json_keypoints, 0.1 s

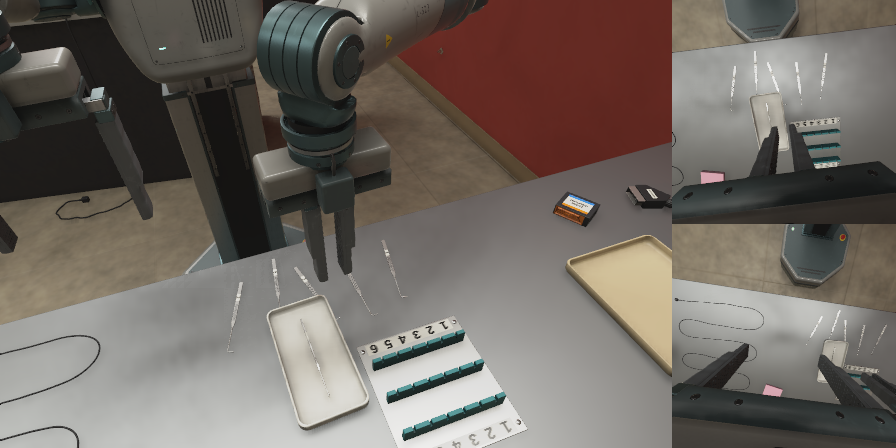R 645 -166 258, 0 0 -100, 0 100 0, 128. L 714 91 155, 0 0 -100, -4 100 0, 20. Camera 1057 7 548, -71 19 -68, 31 95 -6
{"right": {"points": [645.0, -166.4, 377.6, 644.8, -240.4, 257.6, 644.9, -92.4, 257.6]}, "left": {"points": [713.9, 91.1, 275.3, 713.4, 110.9, 155.3, 714.8, 71.2, 155.3]}}

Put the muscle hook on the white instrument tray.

{"done": true}
